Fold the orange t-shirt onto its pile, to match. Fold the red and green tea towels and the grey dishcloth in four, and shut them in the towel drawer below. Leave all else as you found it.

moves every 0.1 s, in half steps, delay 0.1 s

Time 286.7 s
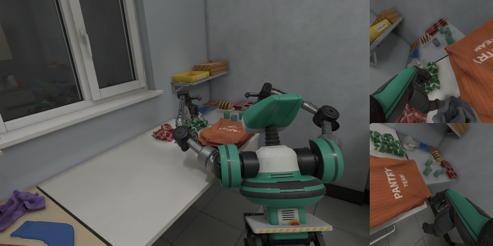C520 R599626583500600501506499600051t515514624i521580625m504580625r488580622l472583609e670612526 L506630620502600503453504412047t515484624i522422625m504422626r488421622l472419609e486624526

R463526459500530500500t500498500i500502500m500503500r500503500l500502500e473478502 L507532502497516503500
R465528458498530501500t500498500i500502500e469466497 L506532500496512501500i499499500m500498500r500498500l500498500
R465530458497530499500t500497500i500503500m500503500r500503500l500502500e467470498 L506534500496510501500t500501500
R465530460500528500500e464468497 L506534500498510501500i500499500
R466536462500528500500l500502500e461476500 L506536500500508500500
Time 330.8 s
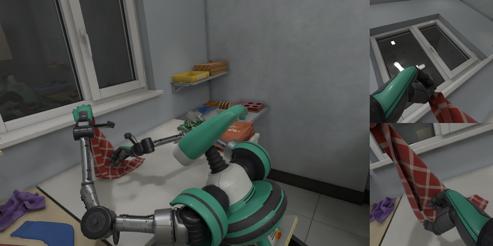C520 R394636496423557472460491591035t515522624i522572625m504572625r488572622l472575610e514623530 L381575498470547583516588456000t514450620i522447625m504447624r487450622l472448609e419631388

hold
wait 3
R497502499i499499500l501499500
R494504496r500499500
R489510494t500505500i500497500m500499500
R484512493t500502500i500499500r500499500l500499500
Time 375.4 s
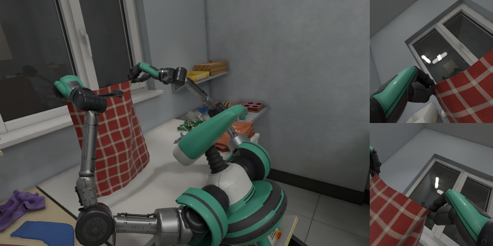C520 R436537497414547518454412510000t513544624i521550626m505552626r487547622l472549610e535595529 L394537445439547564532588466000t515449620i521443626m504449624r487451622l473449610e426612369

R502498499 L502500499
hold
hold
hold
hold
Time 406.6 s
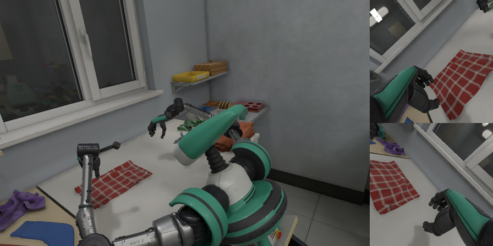C520 R448621536480598506406479528043t514518624i521576625m504576625r487577622l472578609e551624547 L391625460488597521548524415044t514482624i521424626m504424626r487423622l472422610e423634363

L502500499
B500498500
B500492500
B501483500
B502473500
B502465500
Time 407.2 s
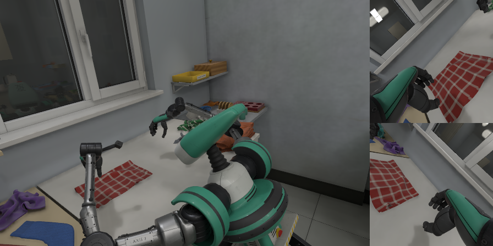C520 R452621541480598507406479528043t514518624i521576625m504576625r487577622l472578609e555624552 L394625465488597521548524416044t514482624i521424626m504424626r487423622l472422610e427634368

B502457500
B503449500
B504442500
B504437500
B504432500
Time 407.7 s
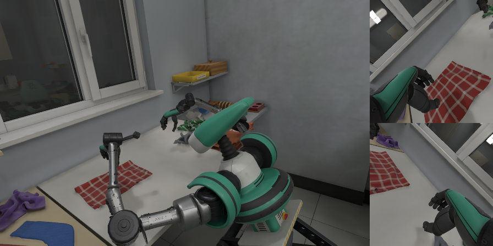C520 R467622564480598506406479528043t514518624i521576625m504576625r487577622l472578609e570624574 L410625488488597521548524416044t514482624i521424626m504424626r487423622l472422610e442634390

B504429500
B504427500
B504427500
B504427500
B504429500
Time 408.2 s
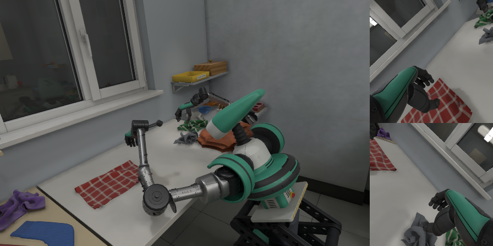C520 R489622594480598506406479528043t514518624i521576625m504576625r487577622l472578609e592624605 L431625518488597521548524416044t514482624i521424626m504424626r487423622l472422610e464634421

B504432500
B503436500
B503442500
B503448500
B503456500
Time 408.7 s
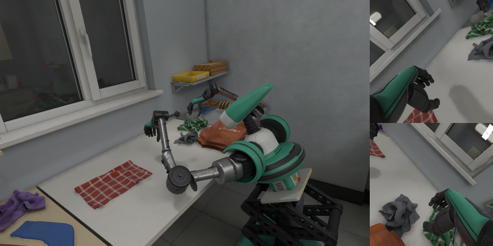C520 R507621621480598506406479528043t514518624i521576625m504576625r487577622l472578609e610624631 L450625544488597521548524415044t514482624i521424626m504424626r487423622l472422610e482634447

B502464500
B501473500
B501482500
B501491500
hold
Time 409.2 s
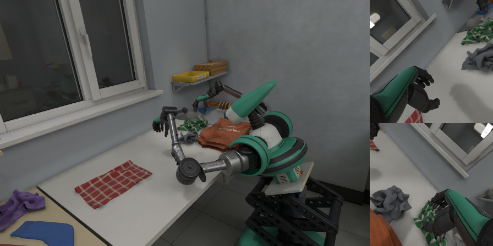C520 R515621631480598506406479528043t514518624i521576625m504576625r487577622l472578609e617624641 L457625555488597521548524415044t514482624i521424626m504424626r487423622l472422610e489634457

hold
hold
hold
hold
hold
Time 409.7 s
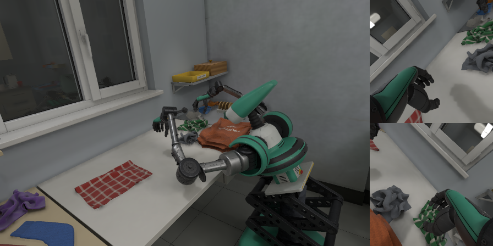C520 R514622631480598506406479528043t514518624i521576625m504576625r487577622l472578609e617624641 L457625555488597521548524416044t514482624i521424626m504424626r487423622l472422610e489634457

L502502510500498500500
L504504522497496499500
L507508536495492498500
L507510547495488498500
L510514558495484498500
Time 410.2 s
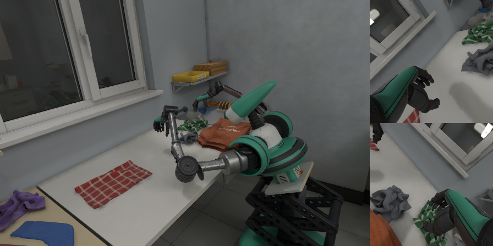C520 R514622631480598506406479528043t514518624i521576625m504576625r487577622l472578609e617624641 L458627561488598518552521418044t514482624i521424626m504424626r487423622l472422610e487634464

L512520564494484496500
L514524565494482496500
L514526563494482496500i500501500m500501500r501501500
L513526561495480498500
L513528561497480497500e500490560
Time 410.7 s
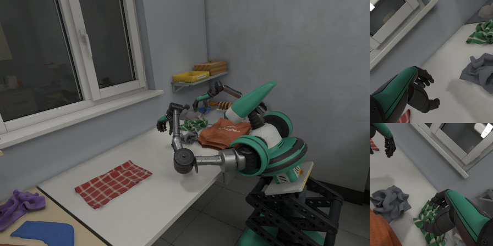C520 R514622631480598506406479528043t514518624i521576625m504576625r487577622l472578609e617624641 L461633577490599511566514426043t514482624i521424626m504424626r488424622l472422610e485632481

L514532559496480495500e503490557
L515532556496480495500
L518534557496478495500
L519536561494474496500
L519540561496472495500
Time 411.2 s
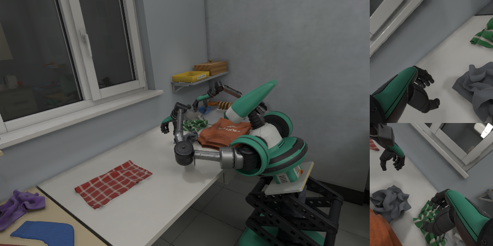C520 R514622631480598506406479528043t514518624i521576625m504576625r487577622l472578609e617624641 L465642593494600505580508440043t514482624i521425626m504425626r488424622l472422610e486631497

L519542559496472495500
L514548548496478495500
L511550534497484497500
L507552519499490498500
L505548507e497516499
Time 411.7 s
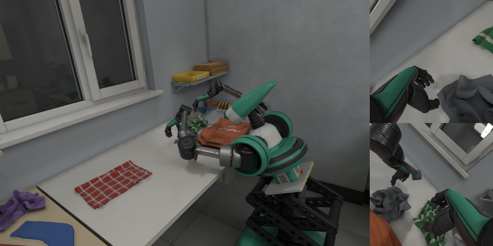C520 R514622631480598506406479528043t514518624i521576625m504576625r487577622l472578609e617624641 L468655604498600501590502456043t514482624i521425626m504425626r488424622l472422610e490634510

L503538501
L501528497
L502514499
hold
hold
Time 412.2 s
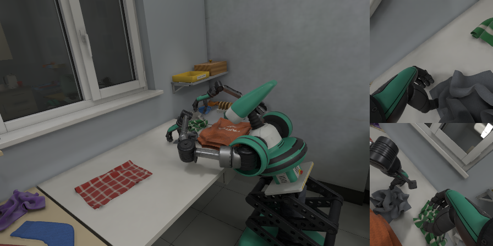C520 R514622631480598506406479528043t514518624i521576625m504576625r487577622l472578609e617624641 L469661604498600501590503456043t514482624i521425626m504425626r488424622l472422610e489636509

hold
L500500500
L499504498
L499506498
L500508500
L500506500
L500508500t501499500
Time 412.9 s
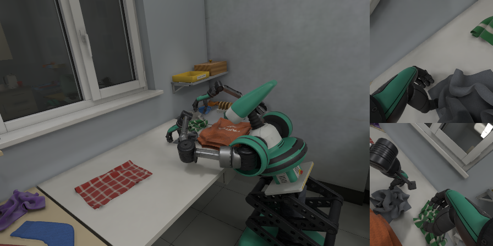C520 R514621631480598506406479528043t514518624i521576625m504576625r487577622l472578609e617624641 L469662604498600501590503456043t514482624i521425626m504425626r488424622l472422610e489637509

hold
L500508500
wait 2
Lt501498500i500502500m500501500r500504500l500504500
Lt501494499i500504499m500503499r500507500l500507500
Lt501496500i500504500m500504500r500503500l500502500
Lt501492499i500504499m500503499r500504500l500504500
